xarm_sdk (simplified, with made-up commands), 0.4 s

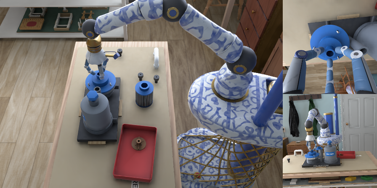R 650 41 967, 0 0 -100, 38 93 0, 35, tips 0 -25 146, 22 13 146, -22 13 146. Base. Camera 268 817 1874, 14 -60 -78, -97 -23 0
arm.set_servo_cartesian([649.6, 40.5, 967.3, 179.9, 0.2, 157.9])
arm.set_gripper_position(207)
arm.move_thumb(0.0, -25.4, 146.5)
arm.move_index(21.5, 12.5, 146.5)
arm.move_middle(-22.3, 12.8, 146.2)
base.move(0.0, 0.0, 0.0)

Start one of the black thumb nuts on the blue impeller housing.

arm.set_servo_cartesian([647.8, 9.2, 999.5, 179.9, 0.2, 164.0])
arm.set_gripper_position(239)
arm.move_thumb(0.0, -27.8, 146.4)
arm.move_index(24.0, 14.1, 146.5)
arm.move_middle(-24.7, 14.4, 146.2)
base.move(-0.1, 0.0, 0.0)
